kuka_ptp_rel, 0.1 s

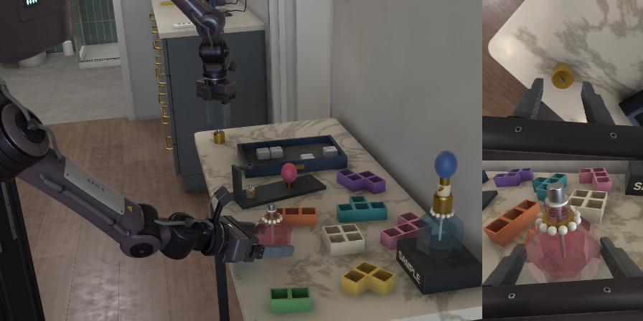R joints 34 22 -96 56 28 6 -121, 550 -2 34, 70 63 -34, 67 -74 0, 92. L joints 44 86 -93 79 -41 5 -28, 286 584 64, 0 0 -100, 91 -41 0, 47. Torso joints 851. Base. Camera 756 -1039 657, -23 89 -39, 97 22 -5

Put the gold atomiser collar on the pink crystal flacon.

R: PTP_REL {A1 0.03, A2 0.01, A3 -0.01, A4 0.10, A5 -0.05, A6 -0.11, A7 -0.03}
R: GRIP(65.0)
L: PTP_REL {A1 -0.37, A2 -0.52, A3 -0.17, A4 -0.50, A5 0.54, A6 0.05, A7 0.09}
